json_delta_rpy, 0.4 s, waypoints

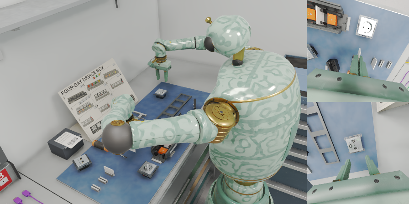R 600 -315 117, 0 -1 -100, 100 -2 0, 44. L 442 255 125, 0 0 -100, 1 100 0, 2. Base. Camera -121 884 904, 46 -69 -56, -86 -51 -8

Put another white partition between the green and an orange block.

{"right": {"position": {"x": 0.0, "y": -0.2, "z": 0.0}}, "left": {"position": {"x": -62.3, "y": -155.8, "z": -3.7}, "rotation": {"roll": 0.0, "pitch": 0.0, "yaw": 0.1}, "grip": 0.00}, "base": {"forward": 0.1, "left": 0.0, "turn_left": 0.0}}
